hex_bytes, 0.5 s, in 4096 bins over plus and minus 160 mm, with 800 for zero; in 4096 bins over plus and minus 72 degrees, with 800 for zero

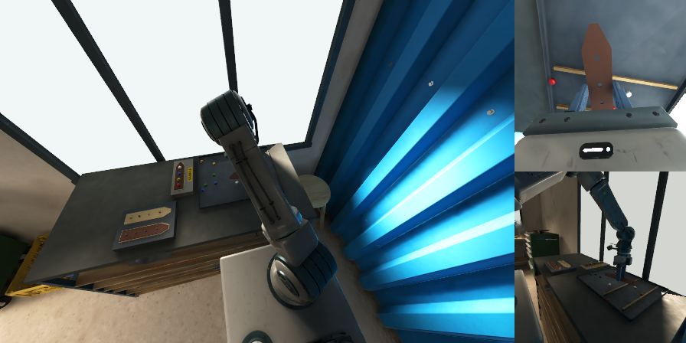R -54 687 582, 0 100 0, -46 0 89, 45. Base. Camera 769, 0 77 64, 100 0 0

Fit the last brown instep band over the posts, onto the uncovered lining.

DAF8687EE8008073E2AEA800800800
